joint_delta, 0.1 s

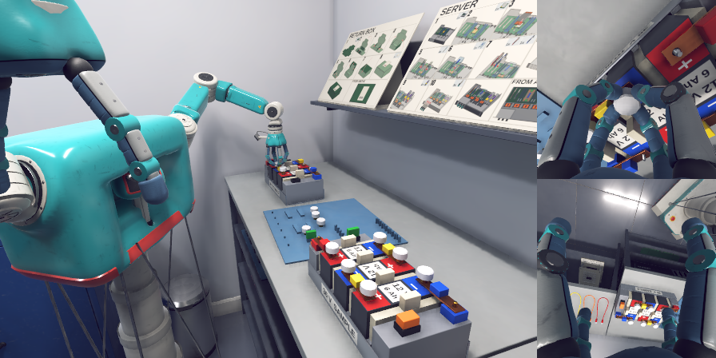R joints 122 88 -86 89 -61 115 121, 387 -418 1275, -1 0 -100, 0 100 0, 126, tips 0 -73 123, 72 0 123, 0 72 123, -72 0 123. L joints 55 121 -76 108 -70 67 120, 275 606 989, 0 0 -100, -54 84 0, 20, tips 0 16 122, 15 0 123, 0 -17 123, -18 0 122. Torso joints 458. Base. Camera 587 -578 1341, -27 91 -32, 96 26 -7

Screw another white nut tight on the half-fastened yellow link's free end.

R500500500498500501499500i500500500m500500500r500500500 L515498492500496507227485t500477484i467500473m500536472r536500474 B500500500
